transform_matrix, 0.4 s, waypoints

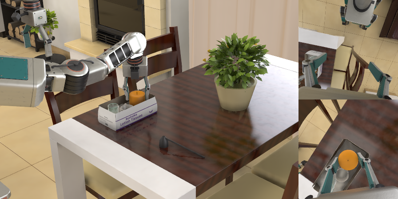R 774 -320 82, 18 18 -97, 71 -70 0, 68. L 492 -54 287, 0 0 -100, 0 100 0, 144. Camera -460 -1736 967, 61 66 -43, 73 -69 -3
right matrix: 0.677 0.713 0.180 0.774 0.689 -0.701 0.184 -0.320 0.257 -0.001 -0.966 0.082; gripper: 0.068
left matrix: -1.000 -0.002 0.000 0.492 -0.002 1.000 -0.001 -0.054 0.000 -0.001 -1.000 0.287; gripper: 0.144

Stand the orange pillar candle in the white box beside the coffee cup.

right matrix: 0.684 0.706 0.183 0.774 0.682 -0.708 0.181 -0.320 0.257 0.001 -0.966 0.094; gripper: 0.077
left matrix: -1.000 -0.002 0.000 0.492 -0.002 1.000 -0.001 -0.053 0.000 -0.001 -1.000 0.287
